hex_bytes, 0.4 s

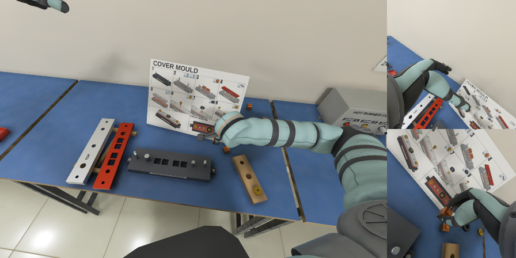R 101 479 351, -3 100 2, 12 -2 99, 18, tips 13 23 104, 20 53 105, 5 53 105. L -207 69 288, 61 52 60, 73 -7 -68, 81, tips 13 10 103, 18 -89 104, 3 -89 105. Base. Head -16 45. Camera 580, 2 78 63, 100 -3 0

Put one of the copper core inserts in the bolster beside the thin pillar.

BE060E90F8017CD7BAF788008008008008008008008008007FA7FA7F7800800800000800800800800800800800800800800800800800800
